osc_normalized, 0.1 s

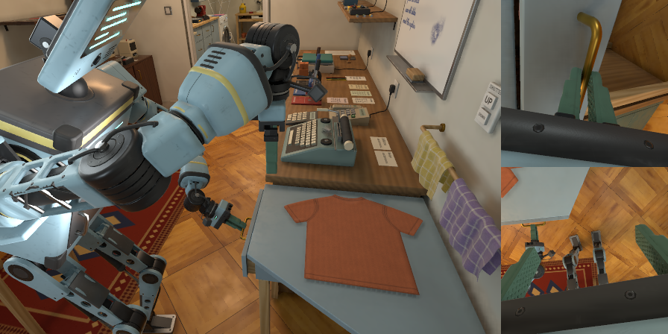R 587 -117 1155, 0 0 -100, 0 -100 0, 110. L 472 159 663, 85 -11 -51, -51 6 -86, 10. Base. Camera 590 -640 1459, -8 83 -55, 100 7 -4

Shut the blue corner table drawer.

[0.000, 0.000, 0.000, 0.000, 0.000, 0.000, -1.00, 0.022, -0.002, 0.000, 0.000, 0.000, 0.000, 1.00, 0.000, 0.000, 0.000]
